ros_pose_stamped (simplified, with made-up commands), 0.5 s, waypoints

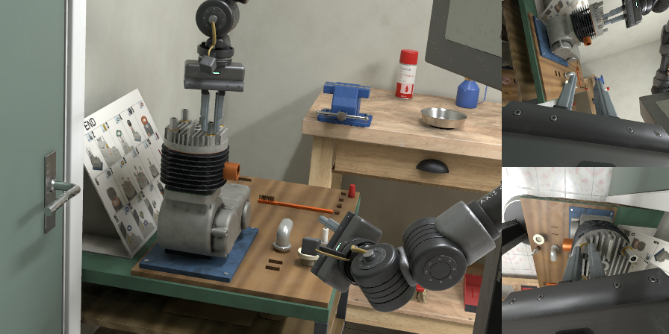R 621 -120 1119, 0 0 -100, 97 -24 0, 12. L 536 224 1031, 1 -100 -9, -53 -8 84, 30. Base. Camera 1110 1360 1542, -35 -89 -31, -94 34 8
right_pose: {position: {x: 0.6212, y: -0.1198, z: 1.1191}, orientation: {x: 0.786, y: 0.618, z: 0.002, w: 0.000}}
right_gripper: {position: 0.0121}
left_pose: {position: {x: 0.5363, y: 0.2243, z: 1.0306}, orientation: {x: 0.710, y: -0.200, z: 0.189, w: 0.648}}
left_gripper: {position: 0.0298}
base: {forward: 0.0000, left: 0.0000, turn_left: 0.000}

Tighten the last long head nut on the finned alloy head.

right_pose: {position: {x: 0.6214, y: -0.1196, z: 1.1190}, orientation: {x: 0.995, y: 0.101, z: 0.001, w: 0.001}}
right_gripper: {position: 0.0001}
left_pose: {position: {x: 0.5365, y: 0.2245, z: 1.0308}, orientation: {x: 0.710, y: -0.200, z: 0.189, w: 0.648}}
